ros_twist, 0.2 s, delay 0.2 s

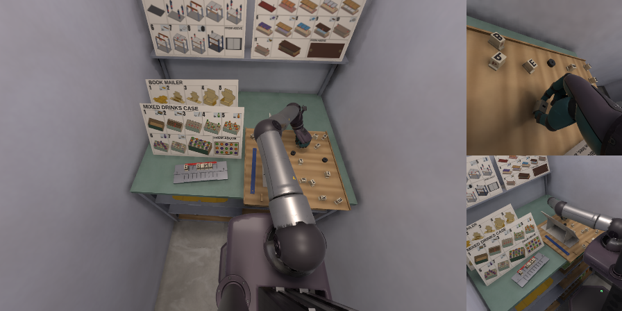R 624 -212 35, 0 0 -100, -62 -78 0, 11, tips 15 28 124, 16 65 125, 6 44 74, -10 40 65, -21 40 59. Base. Head 3 57. Camera 13 157 842, 54 3 -84, 5 -100 0

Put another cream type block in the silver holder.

twist: {linear: {x: 0.000, y: 0.000, z: 0.044}, angular: {x: 0.00, y: 0.00, z: 0.00}}
gripper: {position: 0.000}
thumb: {thumb_x: 0.000, thumb_y: 0.014, thumb_z: -0.001}
index: {index_x: 0.001, index_y: -0.010, index_z: 0.000}
middle: {middle_x: 0.000, middle_y: 0.000, middle_z: -0.007}
ring: {ring_x: -0.003, ring_y: 0.002, ring_z: -0.009}
little: {little_x: 0.000, little_y: 0.000, little_z: 0.000}
cmd_vel: {linear: {x: 0.000, y: 0.000}, angular: {z: 0.00}}
head: {pan: 0.00, tilt: 0.00}
